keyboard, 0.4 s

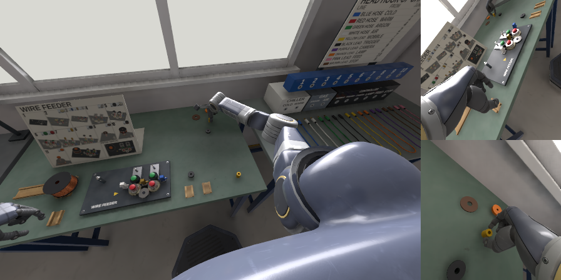R 1 612 656, 0 100 0, -20 0 98, 14, tips 16 26 124, 15 67 125, 6 43 74, -10 40 66, -22 39 59. L -553 505 63, 1 100 1, -43 1 -90, 17, tips 15 -24 125, 16 -69 126, 7 -43 74, -10 -41 66, -22 -39 59. Base. Head -26 52. Camera 636, 0 78 62, 100 0 0

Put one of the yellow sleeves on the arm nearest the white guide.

R> f2 x8 thumb -1 4 0 index 0 -6 0 L> x1
